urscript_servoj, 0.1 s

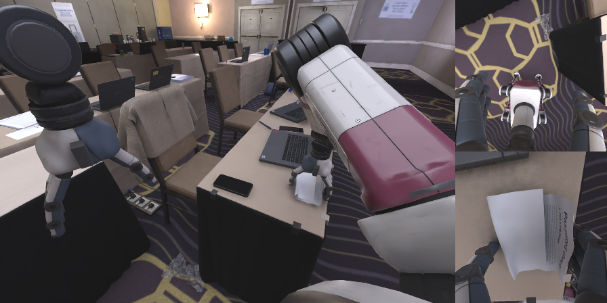R joints 136 19 -49 96 -123 42 -117, 440 -602 20, 0 0 -100, -89 -45 0, 106, tips 0 -62 145, 23 62 147, 0 62 147, -23 62 147. L joints 141 10 75 90 124 83 -17, 531 -22 269, 0 0 -100, 0 -100 0, 126, tips 0 76 145, 23 -74 147, 0 -74 147, -23 -74 147. Torso joints 123. Camera 219 -53 519, 67 -50 -55, -60 -80 0
servoj([2.3669, 0.3323, -0.8607, 1.6816, -2.1507, 0.7405, -2.0429]) # right
rq_move(41) # right
set_thumb([0.000, -0.062, 0.145]) # right
set_index([0.023, 0.062, 0.147]) # right
set_middle([0.000, 0.062, 0.147]) # right
set_ring([-0.023, 0.062, 0.147]) # right
servoj([2.4620, 0.1793, 1.3011, 1.5760, 2.1558, 1.4425, -0.2927]) # left
rq_move(0) # left
set_thumb([0.000, 0.076, 0.145]) # left
set_index([0.023, -0.074, 0.147]) # left
set_middle([0.000, -0.074, 0.147]) # left
set_ring([-0.023, -0.074, 0.147]) # left
set_torso([0.123])

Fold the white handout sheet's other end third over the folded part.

servoj([2.3597, 0.3251, -0.8589, 1.6762, -2.1526, 0.7433, -2.0327]) # right
rq_move(44) # right
set_thumb([0.000, -0.060, 0.146]) # right
set_index([0.023, 0.060, 0.147]) # right
set_middle([0.000, 0.060, 0.147]) # right
set_ring([-0.023, 0.060, 0.147]) # right
servoj([2.4605, 0.1798, 1.3005, 1.5751, 2.1558, 1.4423, -0.2939]) # left
